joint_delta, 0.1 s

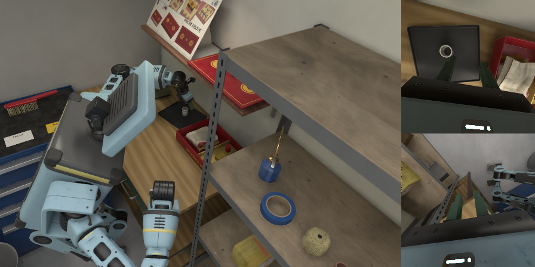R joints 104 51 -61 137 -84 108 -10, 352 -210 151, 0 0 -100, -100 -8 0, 26. L joints 114 86 -81 103 -105 78 46, 496 556 133, 33 17 -93, 47 -88 1, 52. Torso joints 376. Base. Camera 354 -795 1182, 12 72 -68, 99 -9 9

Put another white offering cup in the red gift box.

R500500500500500500500500 L479533503452512470439500 B500500500
